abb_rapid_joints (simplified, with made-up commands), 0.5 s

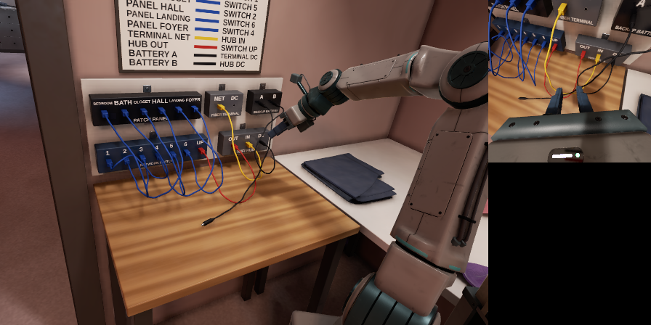R joints 130 24 61 100 11 37 -53, 238 -539 231, 56 -34 -76, -53 -85 0, 27. Torso joints 404. Base. Camera 303 333 555, 2 -89 -45, -99 -8 11
MoveAbsJ [130.4,24.4,61.1,100.4,11.2,37.4,-52.6], v10, fine, tool0;
g_MoveTo 26.6;
Set_torso [404.3];
Set_base [0.0,0.0,0.0];

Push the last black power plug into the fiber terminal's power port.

MoveAbsJ [139.8,29.6,74.1,116.1,13.3,37.2,-74.2], v300, fine, tool0;
g_MoveTo 29.6;
Set_base [0.1,0.0,0.0];
